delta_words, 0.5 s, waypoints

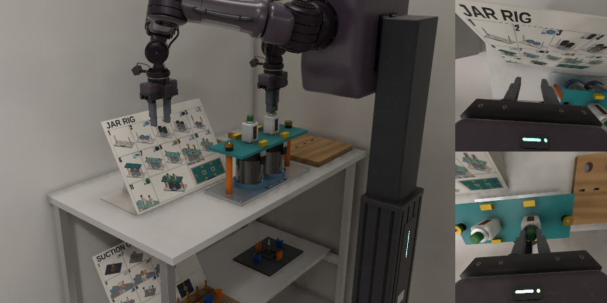R 151 422 1654, -1 100 0, 65 1 76, 21. L -203 410 1455, 0 100 1, 65 -1 76, 42. Base. Camera 653, 0 33 94, 100 0 0

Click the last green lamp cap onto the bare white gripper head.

R down 6 away 1 tipaway 0 close 13 L right 0 tipaway 0 B500500500
